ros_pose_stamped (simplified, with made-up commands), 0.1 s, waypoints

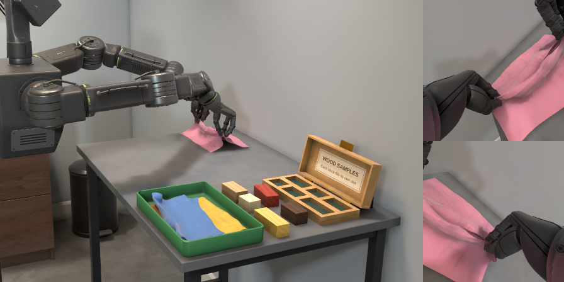R 703 -1 854, 2 0 -100, 100 -8 2, 0, tips 13 26 104, 19 38 104, 3 39 106, -11 38 102, -24 40 91. L 704 176 853, 2 0 -100, -99 11 -2, 0, tips 15 -32 104, 18 -43 106, 4 -44 103, -11 -38 102, -23 -40 92. Base. Camera -279 -1697 1412, 46 84 -29, 88 -48 2
right_pose: {position: {x: 0.7029, y: -0.0009, z: 0.8537}, orientation: {x: 0.734, y: 0.679, z: 0.008, w: 0.006}}
right_gripper: {position: 0.0002}
right_thumb: {thumb_x: 0.0133, thumb_y: 0.0259, thumb_z: 0.1042}
right_index: {index_x: 0.0189, index_y: 0.0383, index_z: 0.1042}
right_middle: {middle_x: 0.0027, middle_y: 0.0390, middle_z: 0.1059}
right_ring: {ring_x: -0.0108, ring_y: 0.0378, ring_z: 0.1021}
right_little: {little_x: -0.0235, little_y: 0.0395, little_z: 0.0914}
left_pose: {position: {x: 0.7035, y: 0.1764, z: 0.8531}, orientation: {x: -0.668, y: 0.744, z: -0.007, w: 0.006}}
left_gripper: {position: 0.0000}
left_thumb: {thumb_x: 0.0146, thumb_y: -0.0318, thumb_z: 0.1037}
left_index: {index_x: 0.0183, index_y: -0.0428, index_z: 0.1057}
left_middle: {middle_x: 0.0043, middle_y: -0.0441, middle_z: 0.1030}
left_ring: {ring_x: -0.0106, ring_y: -0.0383, ring_z: 0.1023}
left_little: {little_x: -0.0228, little_y: -0.0399, little_z: 0.0919}
base: {forward: 0.0000, left: 0.0000, turn_left: 0.000}

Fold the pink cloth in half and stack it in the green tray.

right_pose: {position: {x: 0.7000, y: -0.0015, z: 0.8851}, orientation: {x: 0.731, y: 0.683, z: 0.004, w: 0.008}}
right_gripper: {position: 0.0004}
right_thumb: {thumb_x: 0.0149, thumb_y: 0.0459, thumb_z: 0.0969}
right_index: {index_x: 0.0156, index_y: 0.0277, index_z: 0.0993}
right_middle: {middle_x: 0.0041, middle_y: 0.0323, middle_z: 0.1021}
right_ring: {ring_x: -0.0108, ring_y: 0.0377, ring_z: 0.1021}
right_little: {little_x: -0.0234, little_y: 0.0408, little_z: 0.0917}
left_pose: {position: {x: 0.7035, y: 0.1763, z: 0.8851}, orientation: {x: -0.669, y: 0.743, z: -0.004, w: 0.007}}
left_gripper: {position: 0.0003}
left_thumb: {thumb_x: 0.0173, thumb_y: -0.0638, thumb_z: 0.0851}
left_index: {index_x: 0.0146, index_y: -0.0194, index_z: 0.0933}
left_middle: {middle_x: 0.0034, middle_y: -0.0408, middle_z: 0.1014}
left_ring: {ring_x: -0.0103, ring_y: -0.0385, ring_z: 0.1022}
left_little: {little_x: -0.0235, little_y: -0.0405, little_z: 0.0919}
base: {forward: 0.0002, left: 0.0006, turn_left: 0.000}
